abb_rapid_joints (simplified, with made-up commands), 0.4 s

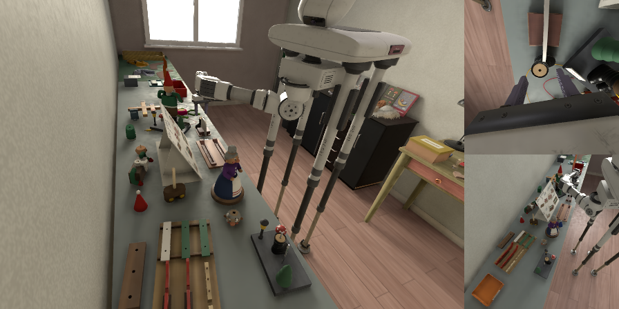R joints 47 94 101 76 -97 -80 -30, 298 -606 109, -1 0 -100, 100 -5 -1, 58. Torso joints 690. Base. Camera 1049 553 716, -56 -62 -55, -78 62 9
MoveAbsJ [46.9,94.2,101.2,76.3,-97.3,-79.8,-29.5], v10, fine, tool0;
g_MoveTo 57.9;
Set_torso [689.6];
Set_base [0.0,0.0,0.0];

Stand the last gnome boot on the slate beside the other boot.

MoveAbsJ [47.0,93.4,101.5,76.1,-96.4,-79.1,-29.5], v30, fine, tool0;
